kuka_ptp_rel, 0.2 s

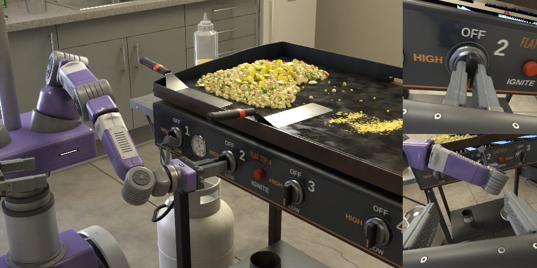R joints 29 43 4 95 62 79 37, 497 -150 904, 19 98 -7, 98 -19 2, 94. L joints -17 89 -27 40 102 -90 123, 639 264 840, 13 99 -3, 99 -13 0, 14. Torso joints 96. Camera 1628 -574 1454, -73 57 -38, 63 78 -3

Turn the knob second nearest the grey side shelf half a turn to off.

L: GRIP(0.0)
